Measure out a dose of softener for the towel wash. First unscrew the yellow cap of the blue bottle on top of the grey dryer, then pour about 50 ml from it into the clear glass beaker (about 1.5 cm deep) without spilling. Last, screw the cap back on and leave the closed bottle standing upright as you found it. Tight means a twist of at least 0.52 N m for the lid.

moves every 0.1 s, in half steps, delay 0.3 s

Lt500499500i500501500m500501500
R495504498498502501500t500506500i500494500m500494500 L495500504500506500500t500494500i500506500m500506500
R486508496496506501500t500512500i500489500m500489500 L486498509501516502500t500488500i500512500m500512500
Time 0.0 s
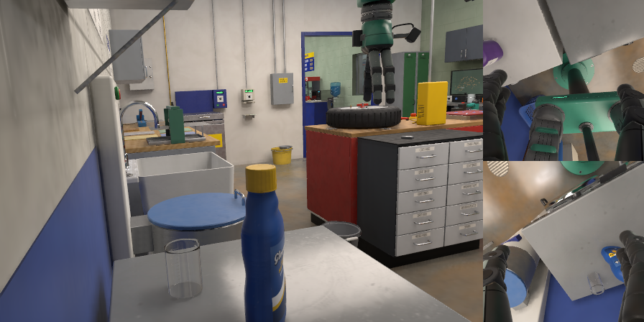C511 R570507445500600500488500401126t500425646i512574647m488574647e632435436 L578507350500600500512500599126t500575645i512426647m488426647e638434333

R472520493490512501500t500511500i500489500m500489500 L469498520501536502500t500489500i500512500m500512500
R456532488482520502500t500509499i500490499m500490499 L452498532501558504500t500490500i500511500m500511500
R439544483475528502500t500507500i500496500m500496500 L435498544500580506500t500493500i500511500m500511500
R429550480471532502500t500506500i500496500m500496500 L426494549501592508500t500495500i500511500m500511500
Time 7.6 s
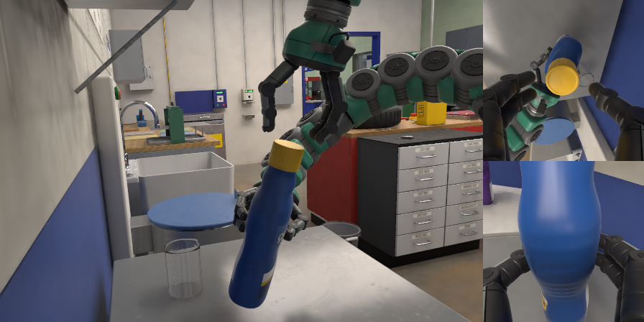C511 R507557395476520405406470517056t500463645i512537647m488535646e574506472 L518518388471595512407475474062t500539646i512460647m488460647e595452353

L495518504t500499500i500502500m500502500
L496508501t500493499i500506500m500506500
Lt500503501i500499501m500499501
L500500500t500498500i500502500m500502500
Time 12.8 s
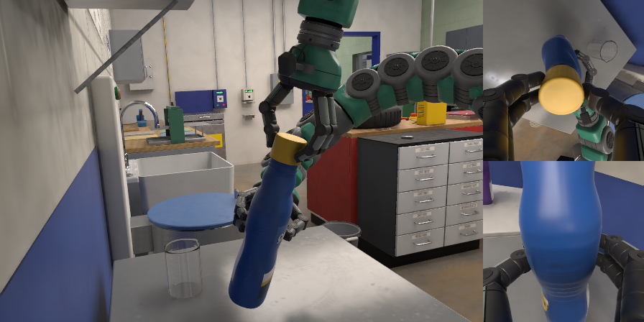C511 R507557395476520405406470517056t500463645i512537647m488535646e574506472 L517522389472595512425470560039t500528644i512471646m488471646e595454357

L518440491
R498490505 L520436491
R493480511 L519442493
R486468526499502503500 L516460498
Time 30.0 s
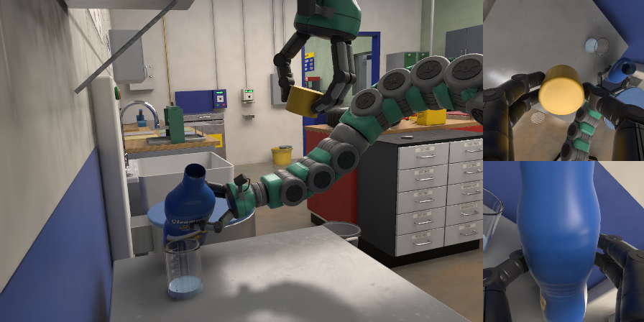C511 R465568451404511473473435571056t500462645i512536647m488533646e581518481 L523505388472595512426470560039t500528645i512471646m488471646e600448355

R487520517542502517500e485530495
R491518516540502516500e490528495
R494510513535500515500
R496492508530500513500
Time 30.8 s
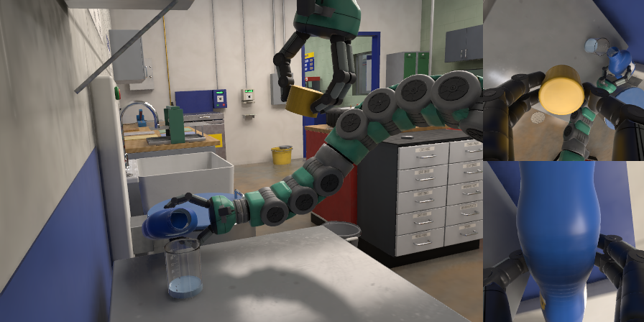C511 R456574455403505478488406531056t500462645i512536647m488533646e570528473 L523505387472595512425470560039t500528645i512471646m488471646e600448355

R500490500508500504500
hold
hold
hold
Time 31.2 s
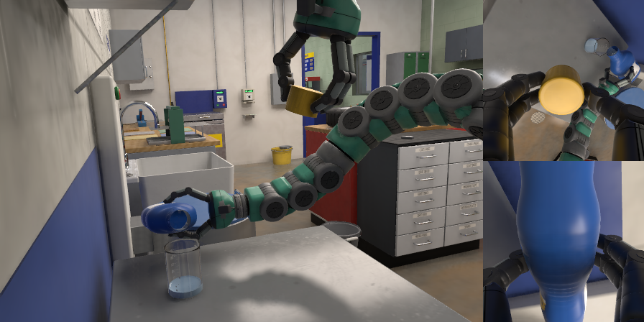C511 R456571456402503478492403522056t500462645i512536647m488533646e571527473 L523505387472595512425470560039t500528645i512471646m488471646e600448355

R500496500
hold
hold
hold
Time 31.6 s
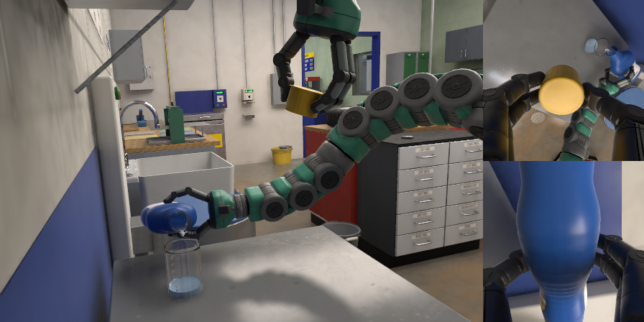C511 R456571456402503478492402521056t500462645i512536647m488533646e571527473 L523505387472595512425470560039t500528645i512471646m488471646e600448355

hold
R500494500505500502500
R500492500508500504500
Li500528490m500529490
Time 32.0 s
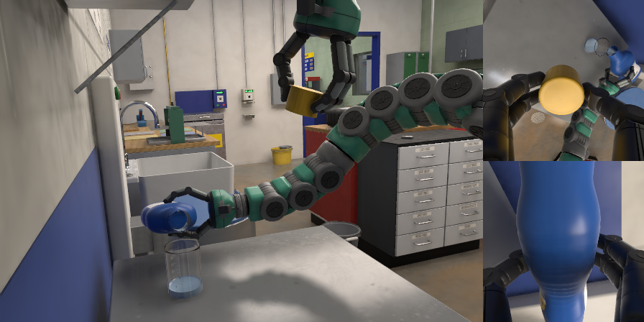C511 R456571456402503478492402521056t500462645i512536647m488533646e571527473 L523505387472595512425470560039t500528645i512471646m488471646e600448355

R500496500
hold
hold
R500494500503500503500
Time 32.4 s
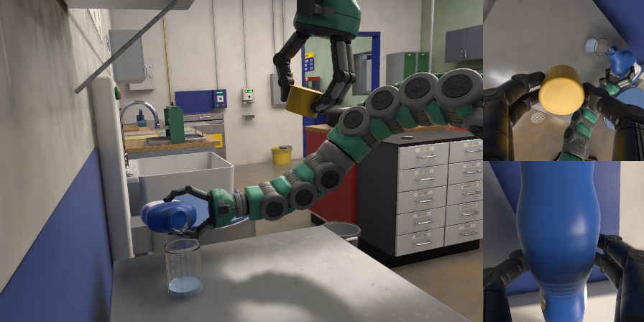C511 R456570456402503478493402518056t500462645i512536647m488533646e572527473 L523505387472595512425470560039t500528645i512472646m488471646e600448355

R500492500505500502500
R500494500505500502500
hold
hold
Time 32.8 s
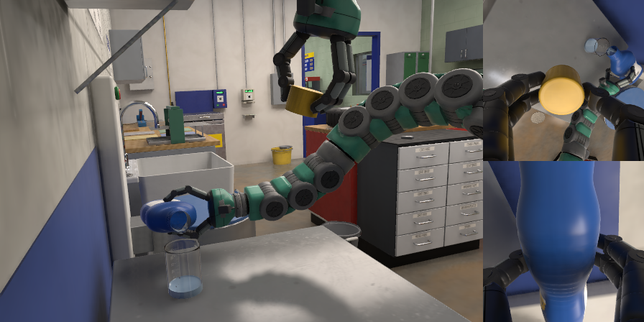C511 R456570456402502478494402517056t500462645i512536647m488533646e572527473 L523505387472595512425470560039t500528645i512472646m488471646e600448355

hold
R500496500503500501500
R500494500504500501500
hold
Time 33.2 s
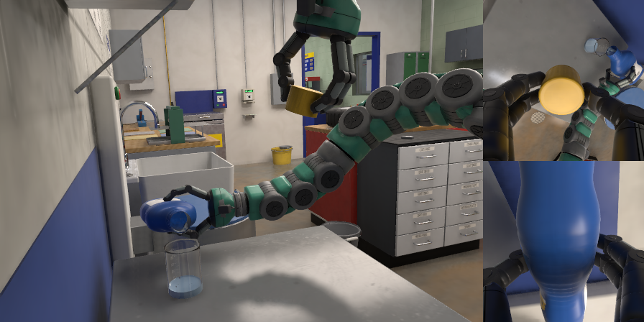C511 R456570456402502478494401516056t500462645i512536647m488533646e572527473 L523505387472595512425470560039t500528645i512472646m488471646e600448355

R500496500503500501500
hold
hold
R500496500503500501500
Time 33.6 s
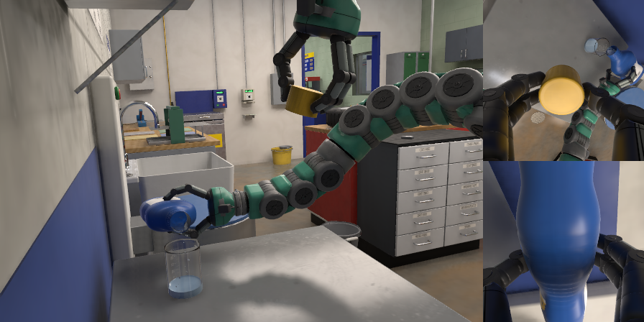C511 R455569456402502478494401515056t500462645i512536647m488533646e572527473 L523505387472595512425470560039t500528645i512472646m488471646e600448355

hold
hold
R500496500503500501500
hold
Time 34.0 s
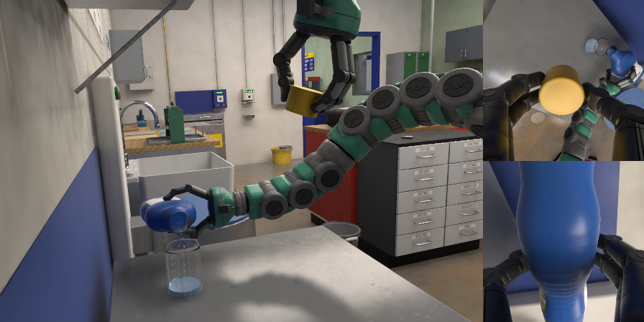C511 R455569456402502478495401514056t500462645i512536647m488533646e572527473 L523505387472595512425470560039t500528645i512472646m488471646e600448355

hold
hold
hold
hold
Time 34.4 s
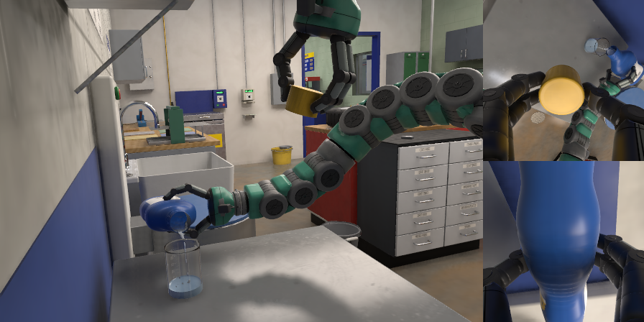C511 R455569456402502478495401514056t500462645i512536647m488533646e572527473 L523505387472595512425470560039t500528645i512472646m488471646e600448355

hold
R500506500493500498500
R502516499483500495500
R503528497471500491500
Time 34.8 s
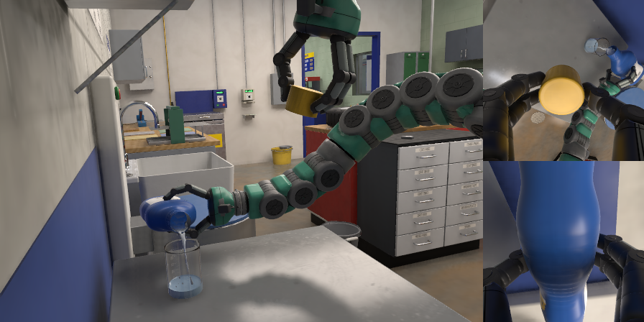C511 R455569456402502478495401514056t500462645i512536647m488533646e572527473 L523505387472595512425470560039t500528645i512472646m488471646e600448355

R504530492463500485500
R504508488459500485500
R505480483459500485500
R507464478459500487500
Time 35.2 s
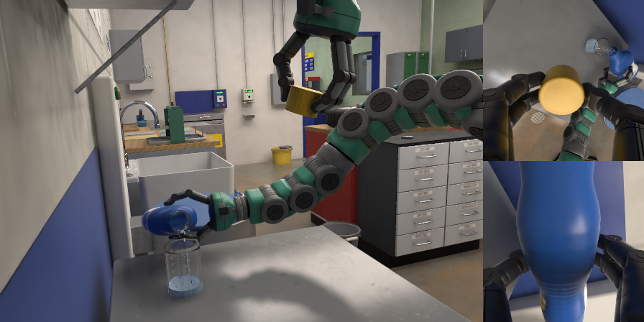C511 R456574455403504478489405529056t500462645i512536647m488533646e571528473 L523505387472595512425470560039t500528645i512472646m488471646e600448355

R512466481461500486500
R535472490463500485500e527460522
R561472504466498487500
R588470515468496488500
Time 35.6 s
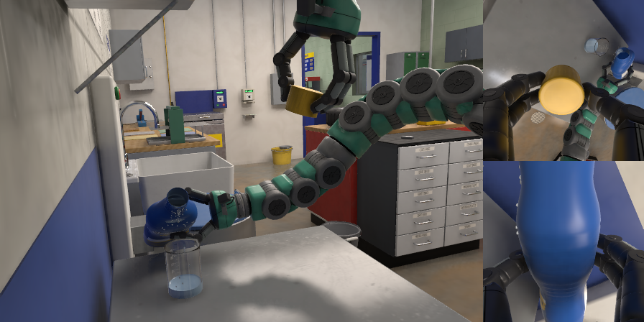C511 R457571451403508476480420557056t500462645i512536647m488533646e572524473 L523505387472595512425470560039t500528645i512472646m488471646e600448355

R604470518469492490500
R607462509469484490500
R602460496469474490500
R586458480473466490500
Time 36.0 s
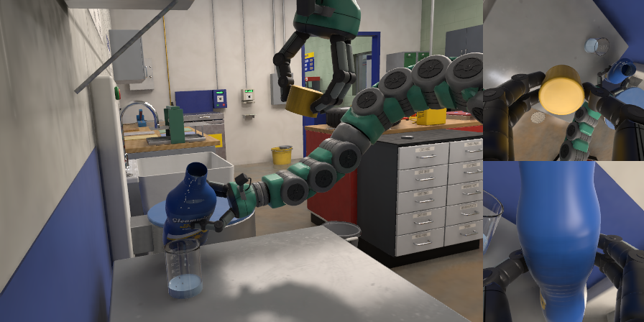C511 R474565453404511472471442576056t500462645i512536647m488533646e587516485 L523505387472595512425470560039t500528645i512472646m488471646e600448355

R570460465476460492500
R553462452482456491500
R541464443485454495500
R532466434492454494500
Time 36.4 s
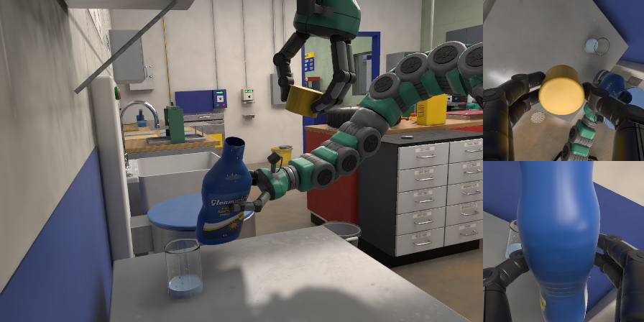C511 R492557448413510452452461579056t500462645i512536647m488533646e597505493 L523505387472595512425470560039t500528645i512472646m488471646e600448355

R523470426494454494500
R517474416498452494500e436474451
R510476414502452495500e433480443
R507484406507454495500e434488439
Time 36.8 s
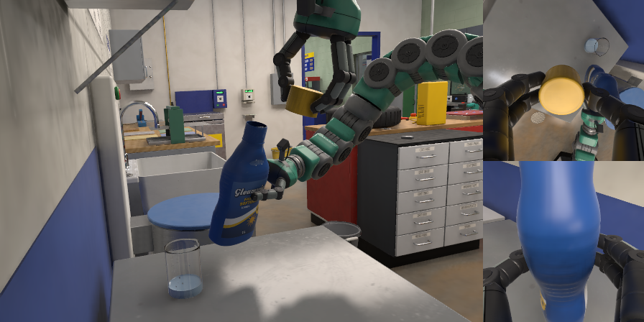C511 R499551437430510429430469565056t500462645i512536647m488533646e592498490 L523505387472595512426470560039t500528645i512472646m488471646e600448355

R505492401509458497500e437496435
R506504402508464499500e446504436
R508512414510472503500e455508439
R513522428508480504500e469510449 L500504500
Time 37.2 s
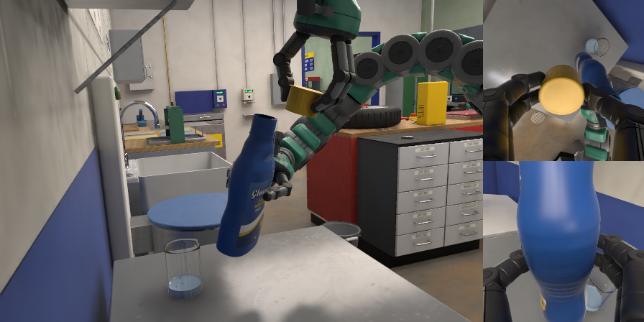C511 R502547418458515410411472537056t500462645i512536647m488533646e579493479 L523505387472595512425470560039t500528645i512472646m488471646e600448355

R515526442503488503500e480512461 L498510501
R515528459 L494516502
R513526472 L494520502
R511520483 L495518504
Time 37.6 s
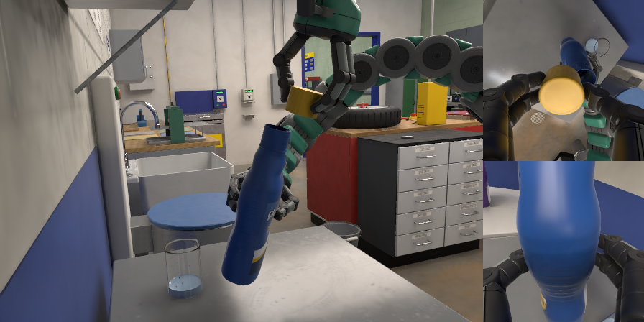C511 R505552399476520405406470517056t500462645i512536647m488533646e568495465 L523506387472595512425470560039t500528645i512472646m488471646e600448355

R507510491 L497510503
R503502497 L498504501
hold
hold
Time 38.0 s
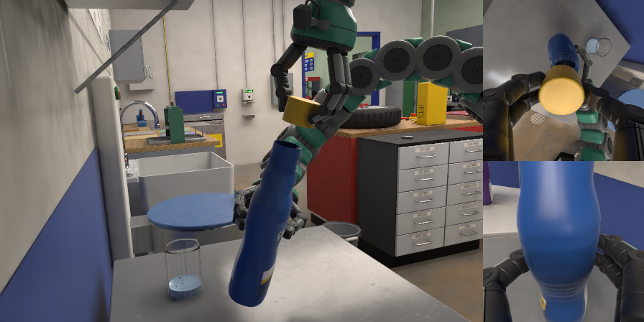C511 R507557395476520405406469517056t500462645i512536647m488533646e568497462 L522509388472595512425471560039t500528645i512472646m488471646e599449356

hold
R500498500500500500500 L496508501
L492518501
L488528502
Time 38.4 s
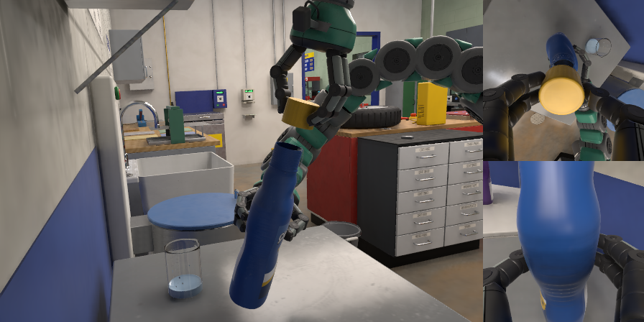C511 R507557395476520405406469517056t500462645i512536647m488533646e568497462 L522509388472595512425470560039t500528645i512472646m488471646e599449355

L488532502t500469488m500529489
L491532503
L491526503
L493518505
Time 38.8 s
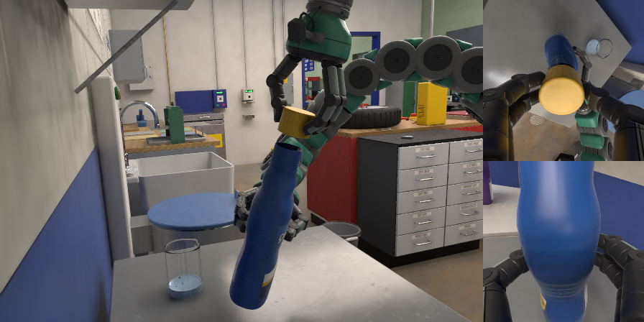C511 R507557394476520405406470517056t500462645i512536647m488533646e568497462 L519514388472595512425471560039t500528645i512472646m488471646e597451356

L496512501
L500506500
hold
hold
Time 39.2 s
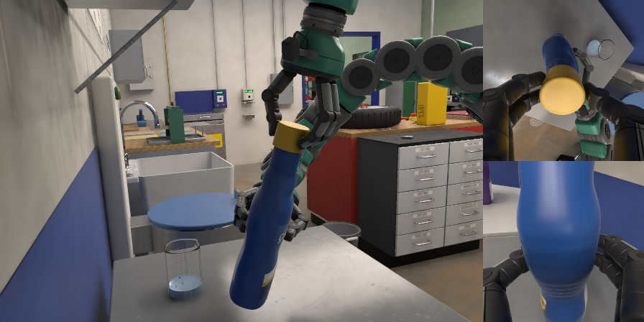C511 R507557394476520405406470517056t500462645i512536647m488533646e568497462 L518518389472595512426470560039t500528645i512472646m488472646e596453357

L498510501
L494518502
L492524503
L493524505
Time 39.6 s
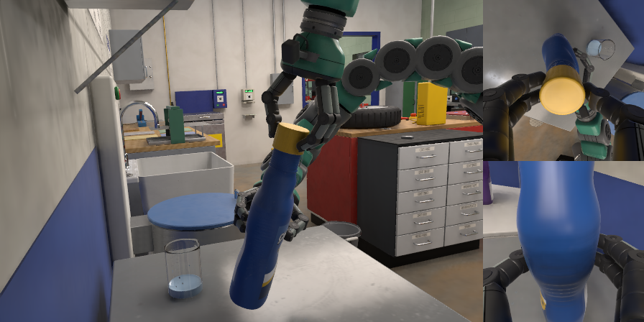C511 R507557394476520405406470517056t500462645i512536647m488533646e568497462 L518519389472595512426470560039t500528645i512472646m488472646e596453357

L495520504
L496512501501504502500
L498504501495520504500
L499500503487542507500
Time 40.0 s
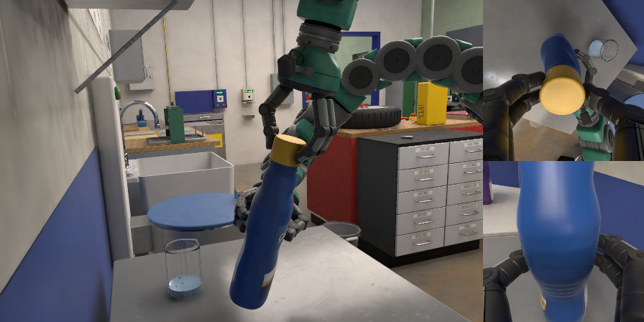C511 R507557394476520405406470517056t500462645i512536647m488533646e568497462 L517524390472595512425471560039t500528645i512472646m488472646e595455358

L499500503480568509500t500467487m500527490
L501502502474586511500
L500502500470598513500
L501502502469606515500
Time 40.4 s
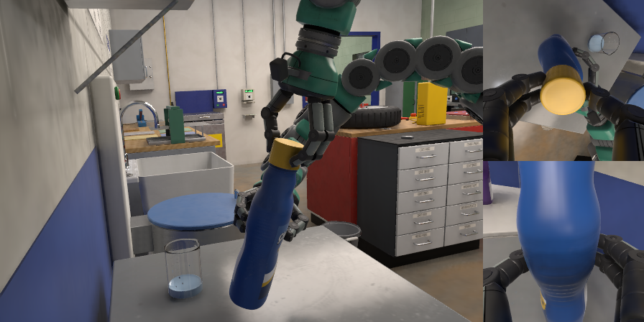C511 R507557395476520405406470517056t500462645i512536647m488533646e568497462 L516525390472595512440473575039t500529645i512472646m488472646e595455358

L501502502469608515500
L503502501469608513500
L503502501469608513500
L502502499469608513500
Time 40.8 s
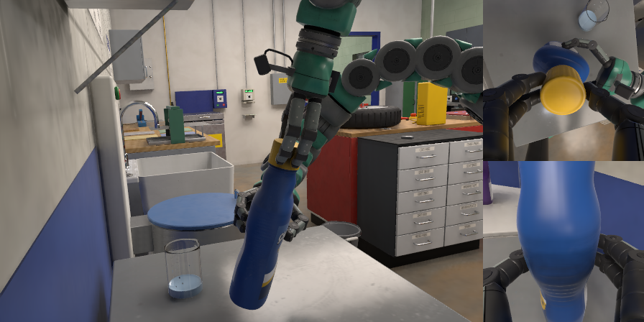C511 R507557395476520405406470517056t500462645i512536647m488533646e568497462 L516525390471595512507490599039t500529645i512472646m488472645e595455358

L502502499469608513500
L501502497467610514500
L502502499467610514500
L502502499467608514500
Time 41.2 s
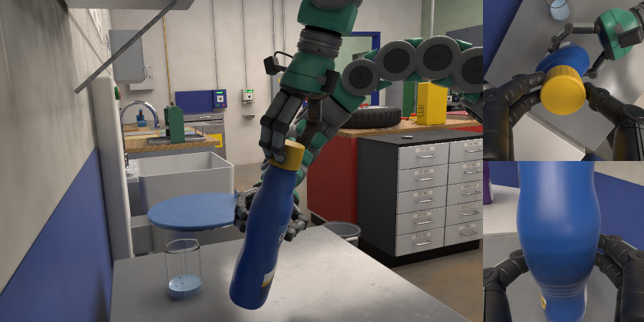C511 R507557395476520405406470517056t500462645i512536647m488533646e568497462 L517525390472595512579516558039t500529645i512472646m488472645e595454357

L499502498469606513500
L499502498469608515500
L499502498469608515500
L500500500467608516500
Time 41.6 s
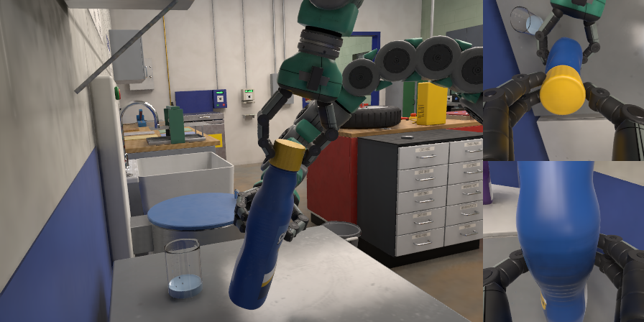C511 R507557395476520405406469517056t500462645i512536647m488533646e568497462 L517525390472595512594530482039t500529645i512472646m488472645e594454356

L497500499467608516500
L498500501469610515500
L498500501469608515500
R500496500 L498500501469608515500
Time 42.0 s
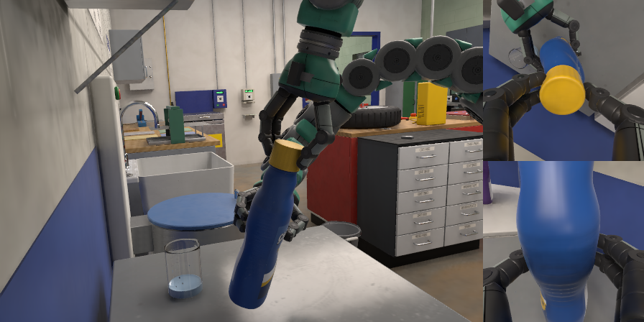C511 R507557395476520405406469517056t500462645i512536647m488533646e568497462 L517525389472595511549524417039t500529645i512472646m488472645e594455355

L498500501473600514500
L499500503474592511500
L500500500478578510500
L500500500484564508500
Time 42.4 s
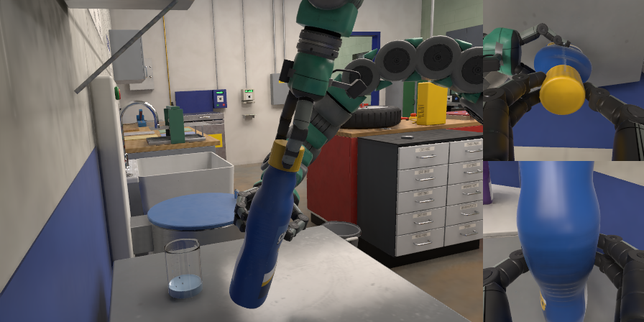C511 R507557395476520405406470517056t500462645i512536647m488533646e568497462 L517525389472595511485507401039t500529645i512472646m488472645e594455355

L500500500487550507500
L501500502489538506500
L501500502494524502500
Rt500539486i500474493m500475494
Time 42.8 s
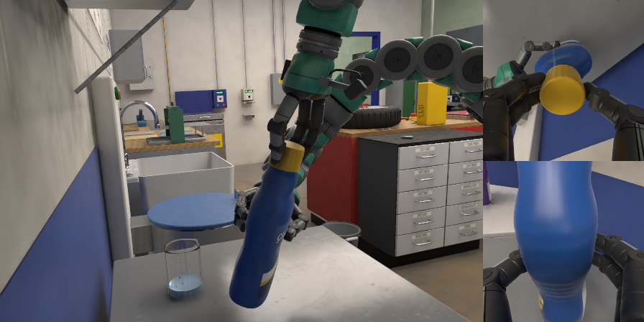C511 R507557395474519405407470519056t500461645i512535646m488532645e568497462 L516525389471595512437490423039t500529645i512472646m488472645e593455354

hold
hold
Lt500482495i500514496m500514497
Lt500501500i500501500m500501500
